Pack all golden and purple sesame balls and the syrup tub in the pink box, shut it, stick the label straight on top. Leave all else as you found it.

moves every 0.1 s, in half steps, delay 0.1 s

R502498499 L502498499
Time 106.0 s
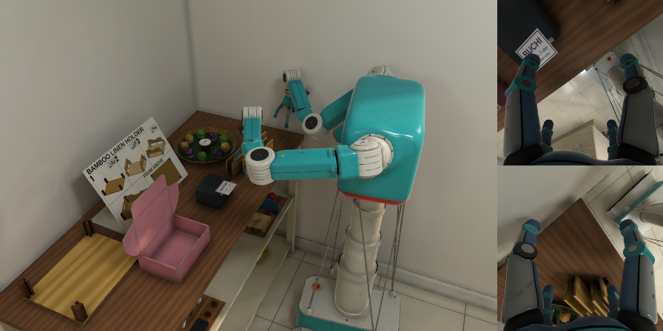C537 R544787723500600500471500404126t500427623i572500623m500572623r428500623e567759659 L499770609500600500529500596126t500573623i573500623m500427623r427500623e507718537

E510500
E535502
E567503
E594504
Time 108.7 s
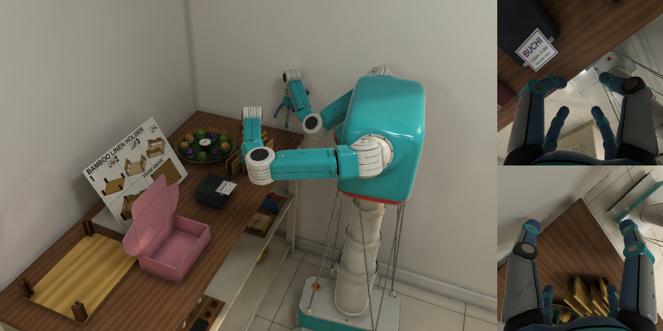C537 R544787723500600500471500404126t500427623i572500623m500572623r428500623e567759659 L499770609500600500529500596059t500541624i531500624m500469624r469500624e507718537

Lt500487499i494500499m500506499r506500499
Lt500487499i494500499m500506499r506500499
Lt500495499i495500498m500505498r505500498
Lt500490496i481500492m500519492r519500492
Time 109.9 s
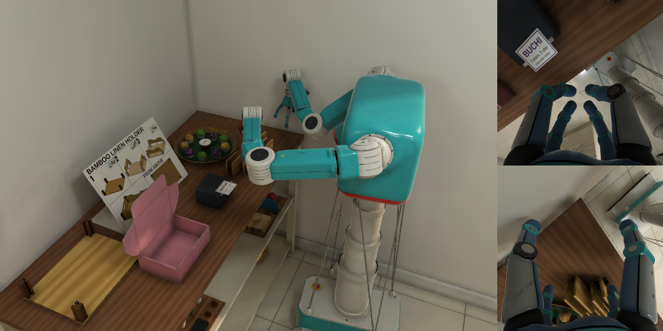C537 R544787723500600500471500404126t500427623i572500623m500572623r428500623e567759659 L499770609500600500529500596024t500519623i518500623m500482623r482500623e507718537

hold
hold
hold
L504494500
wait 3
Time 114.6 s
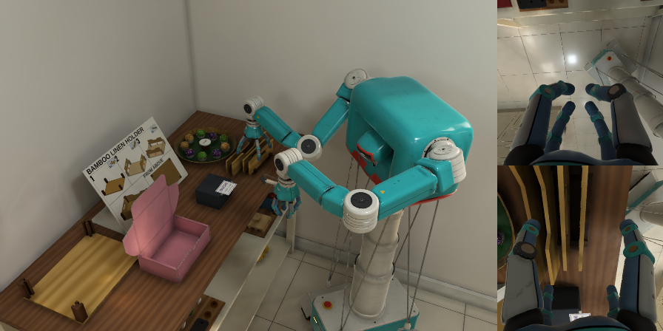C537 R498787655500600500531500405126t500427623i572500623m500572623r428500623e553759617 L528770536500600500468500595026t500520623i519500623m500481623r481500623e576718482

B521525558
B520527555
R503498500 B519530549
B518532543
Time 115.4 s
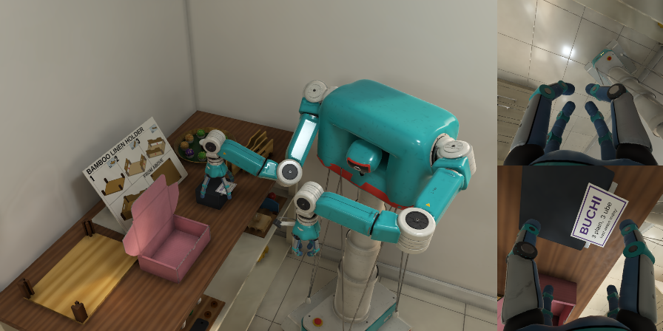C537 R464787591500600500567500426126t500427623i572500623m500572623r428500623e531759578 L540770494500600500433500574026t500520623i519500623m500481623r481500623e606718464

B506541506
R504498502 B503542496
L500496504 B500543486
B502543479
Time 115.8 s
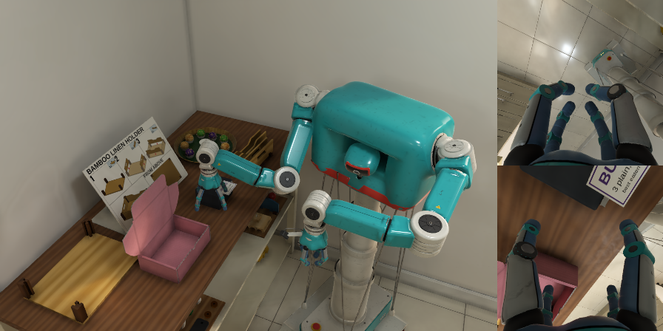C537 R460787577500600501572501431126t500427623i572500623m500572623r428500623e528759570 L543770486500600500427500568026t500520623i519500623m500481623r481500623e611718462

R503498505 B510542474
B521541449
R496502498 L493502495 B530540426
B535538411
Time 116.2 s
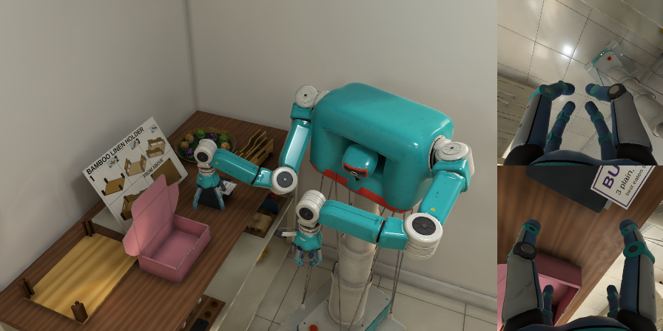C537 R457787579499600500570501429126t500427623i572500623m500572623r428500623e523759568 L537769485500600500429500571026t500520623i519500623m500481623r481500623e603718458

L499496506 B537534407
R503496500 B536531410
R500498500 B533528416
B526526427
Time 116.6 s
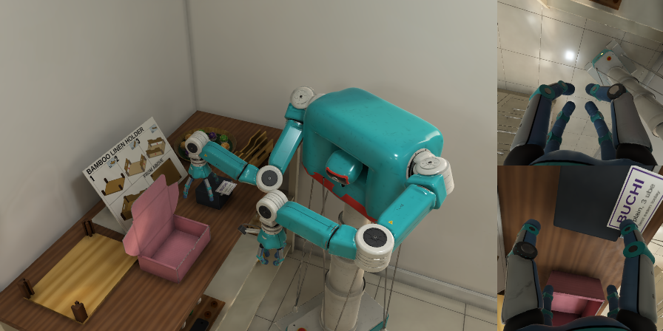C537 R449787594500600500556500417126t500427623i572500623m500572623r428500623e512759572 L510769488500600500443500583026t500520623i519500623m500481623r481500623e570718449

B517524443
hold
R506494503
R503498503
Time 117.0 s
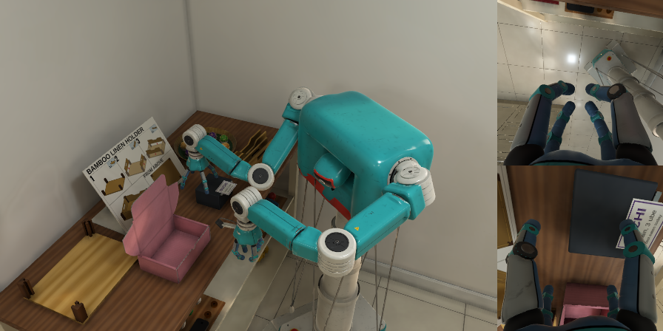C537 R448787607500600501545500411126t500427623i572500623m500572623r428500623e508759577 L494770494500600500455500589026t500520623i519500623m500481623r481500623e550718447

R498496496 L501498496
hold
R500498500
hold
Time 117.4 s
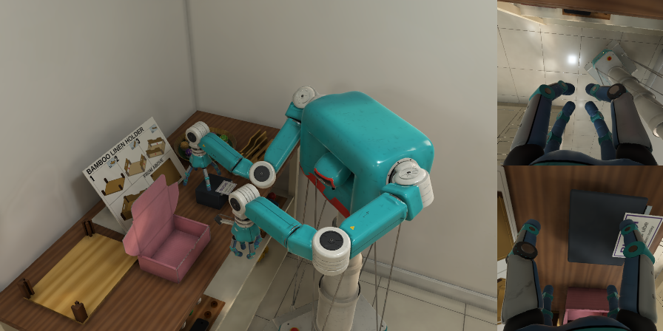C537 R449787609500600500544500410126t500427623i572500623m500572623r428500623e509759578 L494770495500600500456500590026t500520623i519500623m500481623r481500623e548718448

hold
hold
hold
B500500500
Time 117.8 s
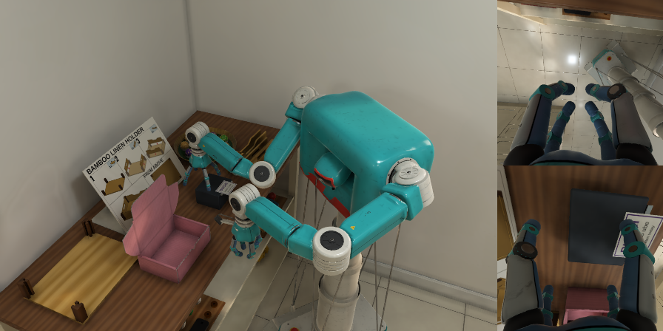C537 R449787609500600500544500410126t500427623i572500623m500572623r428500623e509759578 L494770495500600500456500590026t500520623i519500623m500481623r481500623e549718448

R502494504
R499490510504502501500
R498484521510504501500
R499476533516506500500
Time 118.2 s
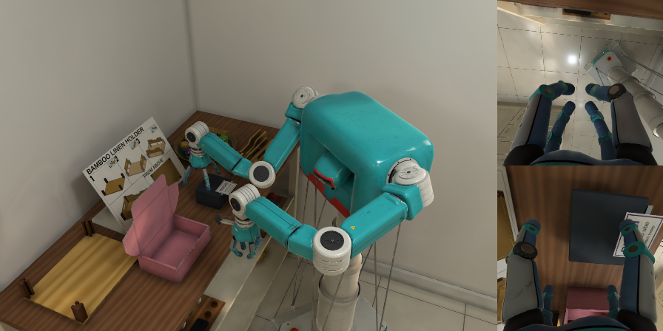C537 R448786610500600501543501410126t500427623i572500623m500572623r428500623e508759578 L494770495500600500456500590026t500520623i519500623m500481623r481500623e549718448

R498468543518510500500
R497460550523512501500
R498452558527514502500
R501442567531516500500
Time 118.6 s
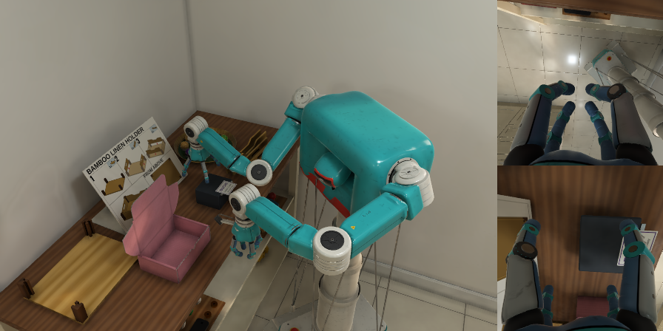C537 R448780619500599515537514408126t500427623i572500623m500572623r428500623e505759581 L494770495500600500456500590026t500520623i519500623m500481623r481500623e549718448

R503430574536520501500
R508418577540524502500
R515406578543528502500
R524396577546532502500
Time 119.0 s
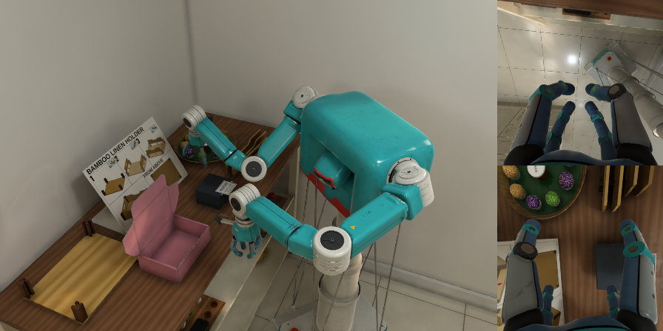C537 R448766634503592540524538411126t500427623i572500623m500572623r428500623e500757586 L494770495500600500456500590026t500520623i519500623m500481623r481500623e549718448

R532384574548536502500
R543374570550540503500
R555368559553544505500
R565362547555548507500
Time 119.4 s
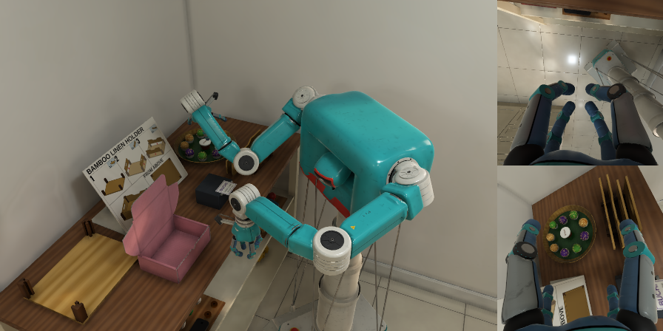C537 R455742651516573566500567426126t500427623i572500623m500572623r428500623e493754594 L494770495500600500456500590026t500520623i519500623m500481623r481500623e549718448

R575358532555552507500
R583358513556556508500
R593364492556560511500e470476554
R598372473557562514500e472474561
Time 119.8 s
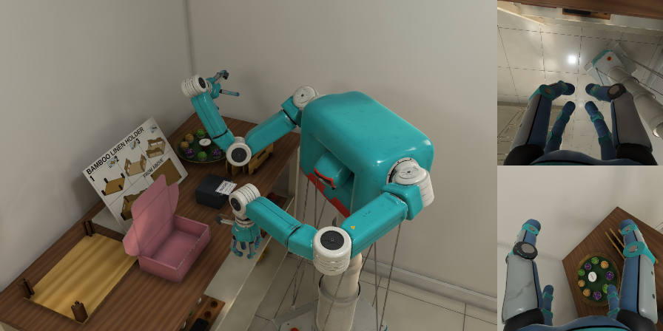C537 R468715658537548579477587457126t500427623i572500623m500572623r428500623e486749603 L494770495500600500456500590026t500520623i519500623m500481623r481500623e549718448

R600384453555566515500e475472560
R599400432554570517500e478468557
R593418414553572521500e479466559 L502498501
R585436399553572524500e482464561
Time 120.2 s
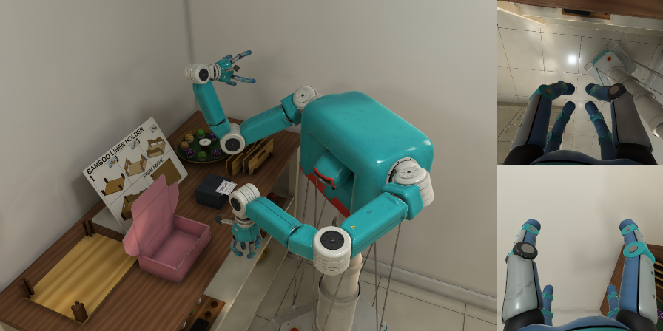C537 R492687648573521565458589518126t500427623i572500623m500572623r428500623e480742615 L494770495500600500456500590026t500520623i519500623m500481623r481500623e549718448

R576456389556574529500e486462564
R565478382560576538500e487454565
R555498382566578545500e489442566
R544520386577582555500
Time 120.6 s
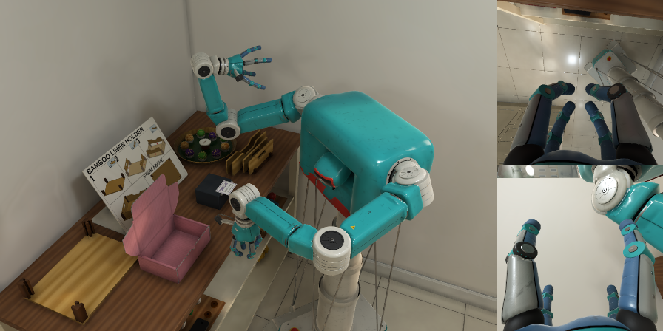C537 R509677623594522527465561572126t500427623i572500623m500572623r428500623e477733628 L494770495500600500456500590026t500520623i519500623m500481623r481500623e549718448

R531538398584586558500
R514552415584590558500
R494560435580592557500
R475564455573592553500
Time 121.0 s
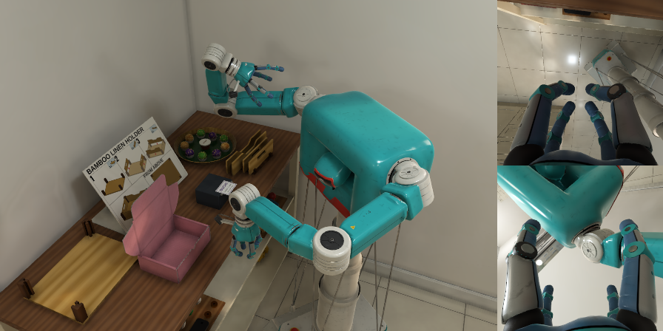C537 R515686600583555493509500600126t500427623i572500623m500572623r428500623e476717643 L494770495500600500456500590026t500520623i519500623m500481623r481500623e549718448

R458562475564590551500
R447558492555588549500
R441550508547584547500e538440563
R439542522538580545500e543442560
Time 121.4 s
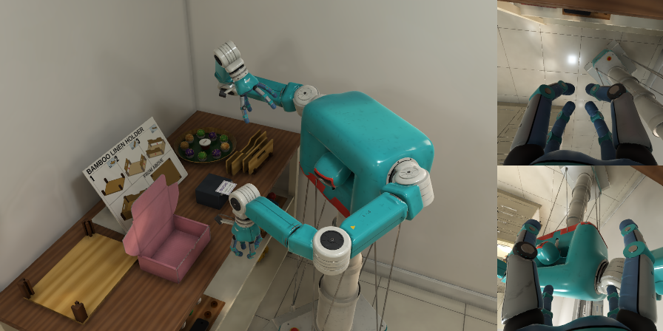C537 R505701594546587484573473563126t500427623i572500623m500572623r428500623e481702657 L494770495500600500456500590026t500520623i519500623m500481623r481500623e549718448

R439534535532576543500e543454552
R441526539526568540500e541462545
R445518543522562536500e542462538
R451510545519556534500e542466538
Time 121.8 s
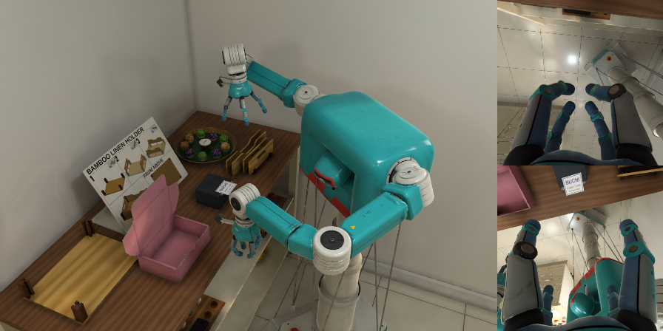C537 R491709600509599492599491508126t500427623i572500623m500572623r428500623e490692668 L494770495500600500456500590026t500520623i519500623m500481623r481500623e549718448

R460506547515550531500e538472532
R467502545512544529500e534480528
R472500542509536523500e530484523
R478500536507530519500e527488520
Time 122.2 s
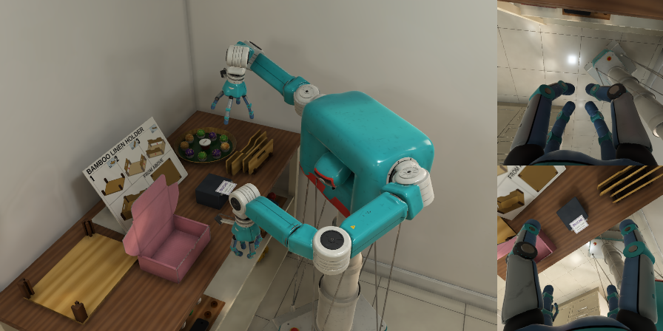C537 R481711610485599505594516470126t500427623i572500623m500572623r428500623e498685675 L494769495500600500456500590026t500520623i519500623m500481623r481500623e549718448

R484498528506524515500e520492514
R490496521504516511500e515494510
R494496513502510507500
hold
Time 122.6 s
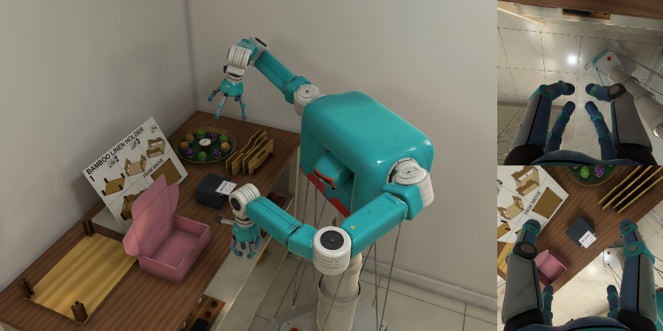C537 R476712617476596513585527455126t500427623i572500623m500572623r428500623e503683678 L494770495500600500456500590026t500520623i519500623m500481623r481500623e549718448

hold
R502498501502500501500
hold
R503500500 L503498500
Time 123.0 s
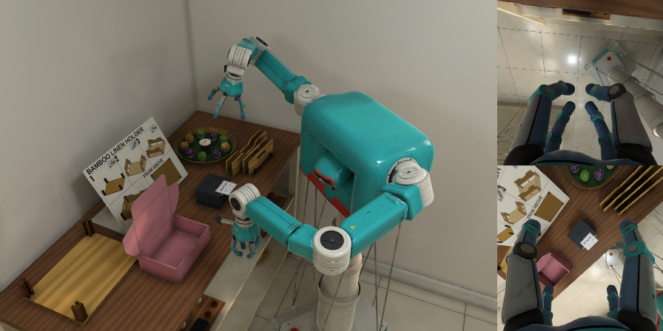C537 R476711618474596514583529453126t500427623i572500623m500572623r428500623e503683678 L494770495500600500456500590026t500520623i519500623m500481623r481500623e549718448

R503508500e497514500 L503508500e501504498
R502522501e496534499 L502524501e498516499
R502538501e493552499 L500538500e498532499
R500550500e494556500 L501550498e498540499
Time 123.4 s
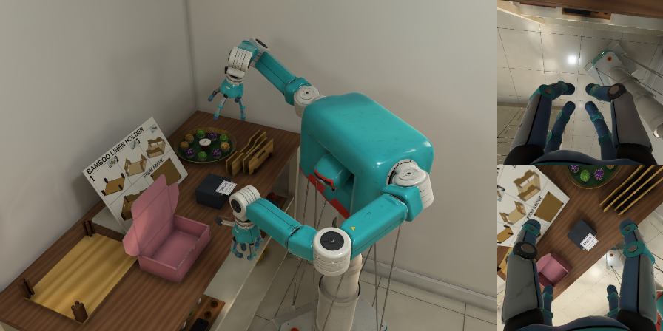C537 R476713618474596514583530453126t500427623i572500623m500572623r428500623e503686678 L494771495500600500456500590026t500520623i519500623m500481623r481500623e549719448

R500554500e496554502 L503552500e498542499
R503544500e497550500 L502544501e498538499
R503540500e496550499 L502542501e498538499
R502540501e496552499 L500540500e498540499
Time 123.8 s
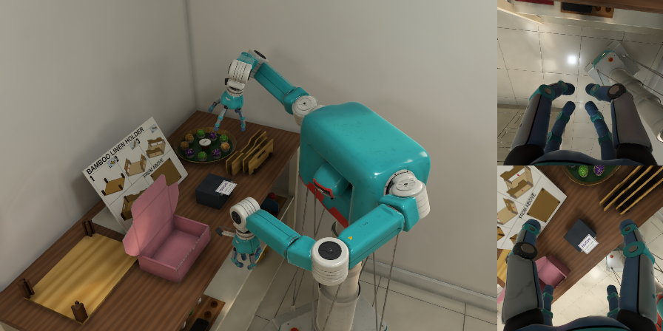C537 R476725618474596514583529453126t500427623i572500623m500572623r428500623e502698678 L494783495500600500456500590026t500520623i519500623m500481623r481500623e548728447

R502542501e496552499 L500540500e498540499
R502532501e493550496 L502532501e497536497
R502518501e493538496 L503520500e498524496
Re496518499 L503504500
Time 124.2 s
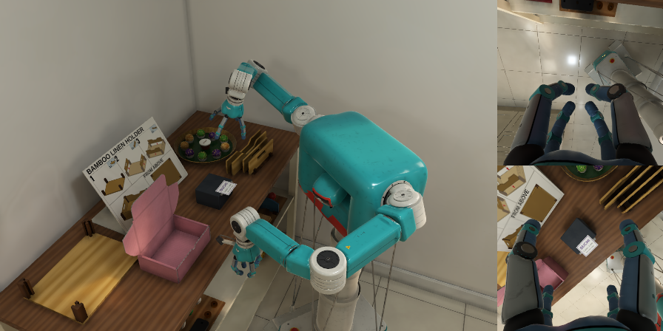C537 R476734618474596514583529453126t500427623i572500623m500572623r428500623e501709677 L494792495500600500456500590026t500520623i519500623m500481623r481500623e548736447

L502496501
hold
hold
hold
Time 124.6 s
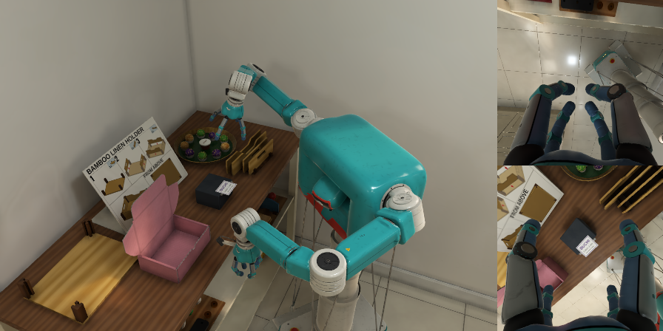C537 R476735618474596514583529453126t500427623i572500623m500572623r428500623e500711677 L494793495500600500456500590026t500520623i519500623m500481623r481500623e548737447

E494500
E474499
E444497
E410495
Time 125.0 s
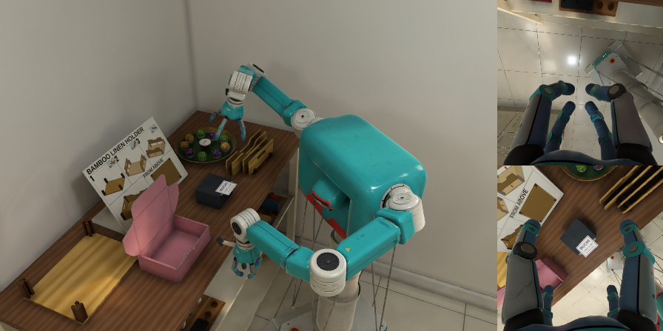C537 R476735618474596514583529453126t500427623i572500623m500572623r428500623e500711677 L494793495500600500456500590026t500520623i519500623m500481623r481500623e548737447

E381494
E363493
E359493
E368494
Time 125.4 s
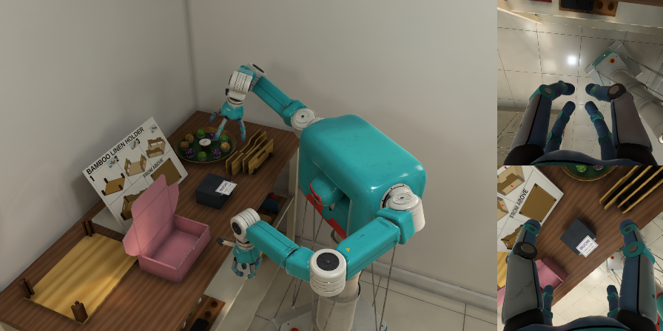C537 R476735618474596514583529453126t500427623i572500623m500572623r428500623e500711677 L494793495500600500456500590026t500520623i519500623m500481623r481500623e548737447

R502498500 E390495
E423496
hold
hold
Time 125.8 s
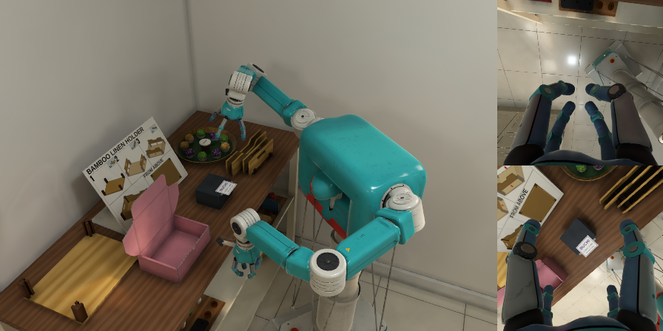C537 R476735618474596514583529453126t500427623i572500623m500572623r428500623e500711677 L494793495500600500456500590026t500520623i519500623m500481623r481500623e548737447

hold
hold
hold
hold
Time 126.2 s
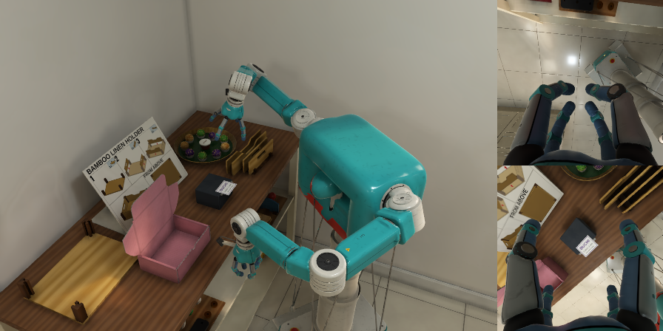C537 R476735618474596514583529453126t500427623i572500623m500572623r428500623e500711677 L494793495500600500456500590026t500520623i519500623m500481623r481500623e548737447

hold
R497510522492504501500t500507500i493500500m500493500r507500500e562470537
R493524545484508503500t500512500i488500500m500488500r512500500e626438561
R492532567480512505500t500511500i489500500m500489500r511500500e662420555
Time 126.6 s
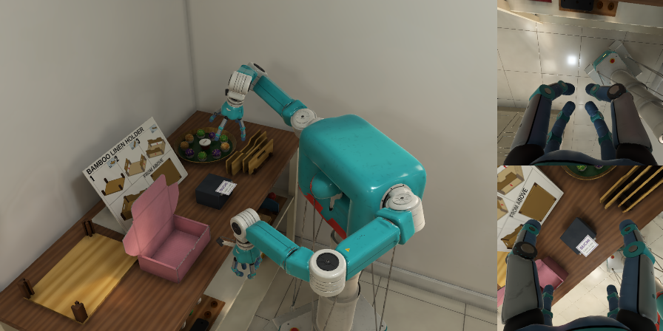C537 R475736619474596512583528452126t500429623i571500624m500571624r429500624e504709680 L494793495500600500456500590026t500520623i519500623m500481623r481500623e548737447

R488536574480514503500t500509499i490500499m500490499r510500499e655426530
R482542581482518502500t500506500i489500500m500489500r511500500e626448513
R478544587485520501500t500505500i489500500m500489500r511500500e591474506
R478546593490522497500t500505500i488500500m500488500r512500500e558486501
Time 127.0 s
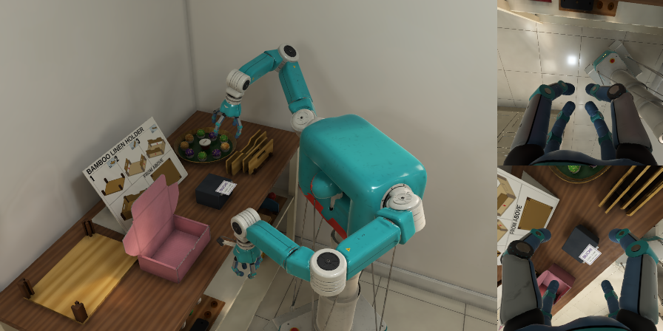C537 R472745634473596502577522440099t500443623i556500623m500556623r444500623e535694687 L494793495500600500456500590026t500520623i519500623m500481623r481500623e548737447

R478546593496524495500t500506500i489500500m500489500r511500500e529492498
R475544592500526494500t500508500i489500500m500489500r511500500
R475544592506524492500t500509500i489500500m500489500r511500500
R475544592507524491500t500509500i495500500m500495500r505500500
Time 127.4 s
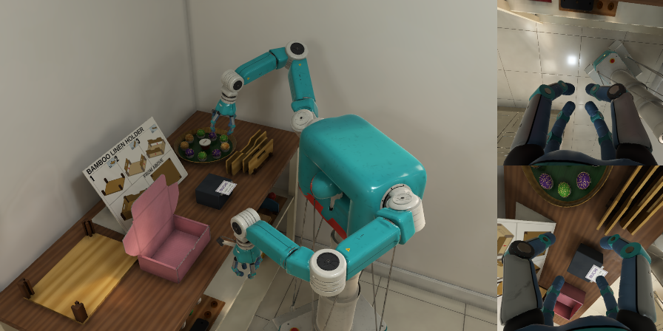C537 R467755654477597502566517426079t500450623i542500623m500542623r458500623e543692687 L494793495500600500456500590026t500520623i519500623m500481623r481500623e548737447

R475546590510522492500t500509500i496500500m500496500r504500500
R475544592509518495500t500502500i496500499m500496499r504500499
R475544592507514495500t500511498i481500495m500481495r519500495
R476542593503512497500t500505500i499500500m500499500r501500500
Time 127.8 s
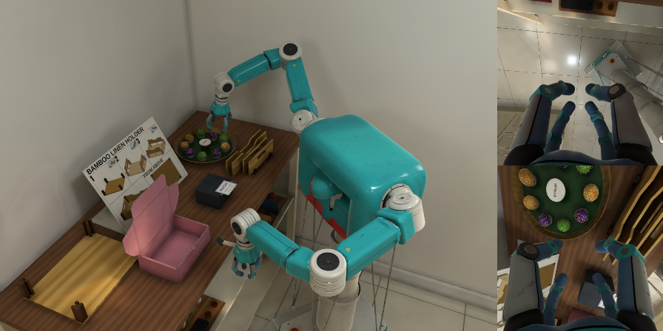C537 R463764671484598510555517419063t500460623i536500623m500536623r464500623e538693687 L494793495500600500456500590026t500520623i519500623m500481623r481500623e548737447

R475542592501510497500t500510498i490500497m500490497r510500497
R473542592499508498500t500500501i508500502m500508502r492500502
R474542594499506498500
R476542593502508499500t500497501
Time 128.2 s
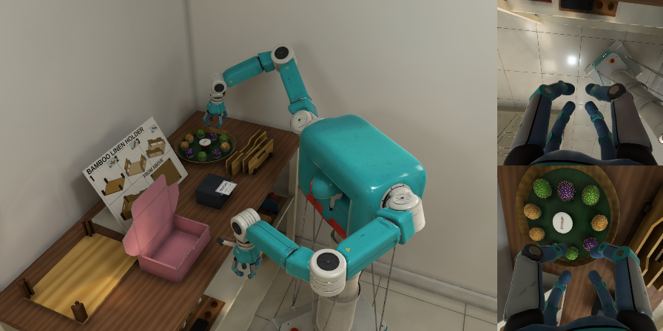C537 R457775694488598512548517414045t500469622i527500621m500527621r473500621e531697688 L494793495500600500456500590026t500520623i519500623m500481623r481500623e548737447

R475542592502508499500
R476544583502508499500
R477548572502508499500
R484548550
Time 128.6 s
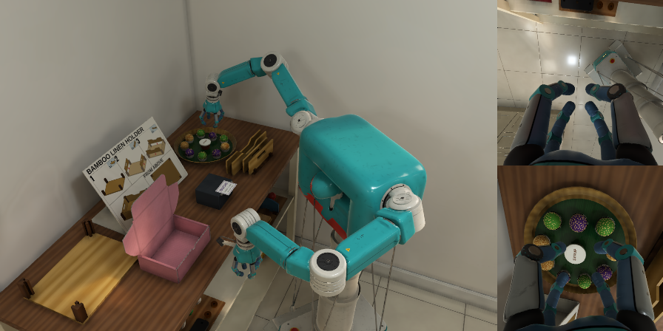C537 R452784711490599513544516412055t500466623i534500623m500534623r466500623e522705688 L494793495500600500456500590026t500520623i519500623m500481623r481500623e548737447

R493546528503502501500
R500528511
R501510504
hold
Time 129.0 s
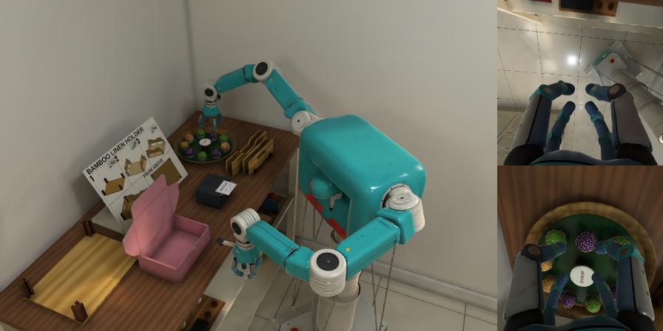C537 R449795720490598515542517411055t500466623i534500623m500534623r466500623e516711688 L494793495500600500456500590026t500520623i519500623m500481623r481500623e548737447

hold
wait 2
R502496499
R502494499
hold
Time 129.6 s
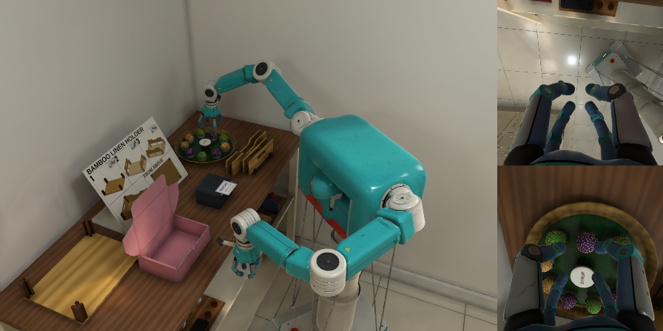C537 R449795720490598515542518411055t500466623i534500623m500534623r466500623e516711688 L494793495500600500456500590026t500520623i519500623m500481623r481500623e548737447

hold
hold
R508520506502504499500
R512544510501508497500
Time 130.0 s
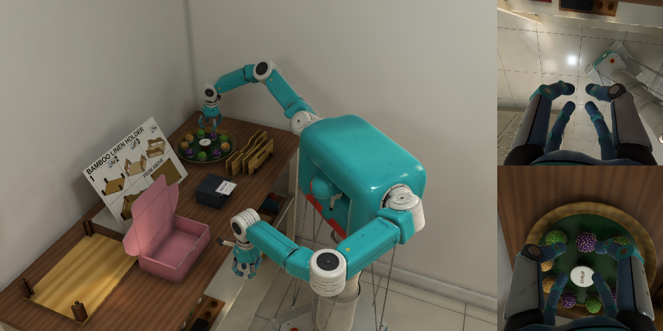C537 R449795720490598515541518411055t500466623i534500623m500534623r466500623e516711688 L494793495500600500456500590026t500520623i519500623m500481623r481500623e548737447

R510560511501508497500
R507564513502506499500
R501554510
R500538506
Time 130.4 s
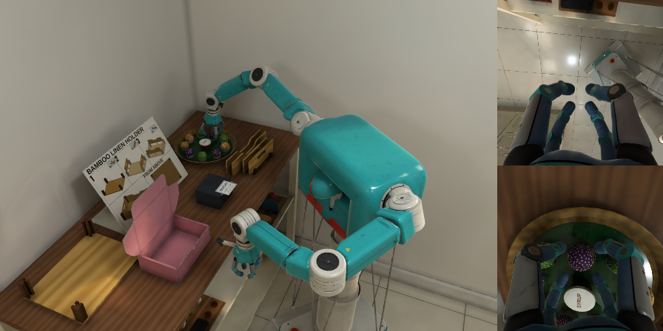C537 R451808723492598517537519409055t500466623i534500623m500534623r466500623e512717687 L494793495500600500456500590026t500520623i519500623m500481623r481500623e548737447

R501520504
hold
hold
hold
Rt500509500i491500500m500491500r509500500
